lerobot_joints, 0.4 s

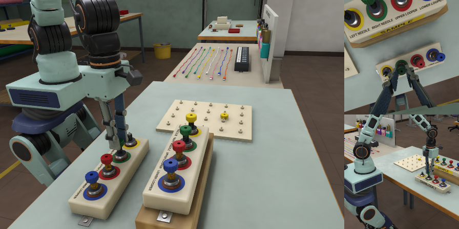R joints 36 23 -2 113 1 44 147, 385 -265 955, 1 0 -100, -8 -100 0, 24. Torso joints 369. Base. Camera 661 -720 1277, -26 85 -46, 96 27 -3
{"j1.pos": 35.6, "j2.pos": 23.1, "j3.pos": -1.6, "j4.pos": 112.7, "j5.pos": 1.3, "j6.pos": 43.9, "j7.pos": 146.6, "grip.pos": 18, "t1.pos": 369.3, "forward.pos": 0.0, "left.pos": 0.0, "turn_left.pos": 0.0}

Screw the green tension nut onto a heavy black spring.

{"j1.pos": 32.8, "j2.pos": 23.6, "j3.pos": -4.9, "j4.pos": 112.3, "j5.pos": 3.2, "j6.pos": 44.4, "j7.pos": 157.3, "grip.pos": 28, "t1.pos": 369.3, "forward.pos": 0.0, "left.pos": 0.0, "turn_left.pos": 0.0}
